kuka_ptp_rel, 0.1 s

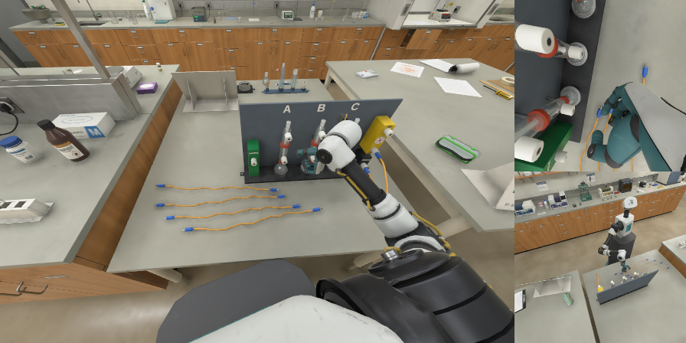R joints 7 48 125 51 -95 158, 462 -341 225, 66 52 -54, -25 -53 -81, 14, tips 17 27 107, 17 68 107, 6 43 74, -10 41 66, -21 39 60. Torso joints 371. Base. Head -19 49. Camera 75 -31 708, 61 -22 -77, -33 -94 0

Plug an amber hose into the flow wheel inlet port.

PTP_REL {A1 -0.80, A2 -1.37, A3 -0.56, A4 -2.42, A5 0.06, A6 -4.02}
GRIP(14.2)
